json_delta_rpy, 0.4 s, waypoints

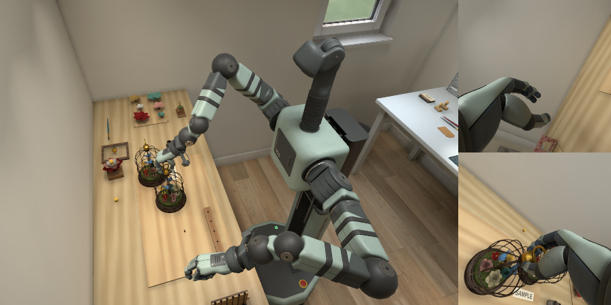R 550 -152 211, -1 0 -100, 95 -31 -1, 17, tips 13 26 104, 20 55 105, 5 54 105, -9 35 47. L 530 329 303, 42 2 -91, -88 27 -40, 32, tips 12 -17 104, 20 -62 105, 6 -62 105, -8 -33 55. Base. Camera 579 656 1113, -24 -66 -71, -95 30 4

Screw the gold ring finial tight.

{"right": {"position": {"x": 2.4, "y": 1.4, "z": -0.4}, "rotation": {"roll": -0.2, "pitch": -0.5, "yaw": -45.0}, "grip": 0.02, "thumb": {"thumb_x": 1.6, "thumb_y": 9.7, "thumb_z": -2.5}, "index": {"index_x": -1.0, "index_y": -5.7, "index_z": -1.5}, "middle": {"middle_x": 0.0, "middle_y": -4.8, "middle_z": -1.6}, "ring": {"ring_x": 0.0, "ring_y": 1.0, "ring_z": 0.0}}, "left": {"position": {"x": 0.3, "y": 0.1, "z": -0.1}, "thumb": {"thumb_x": 0.1, "thumb_y": 0.1, "thumb_z": 0.0}, "index": {"index_x": 0.0, "index_y": -0.1, "index_z": 0.0}, "middle": {"middle_x": 0.0, "middle_y": 0.1, "middle_z": 0.0}, "ring": {"ring_x": 0.0, "ring_y": 0.1, "ring_z": 0.0}}}
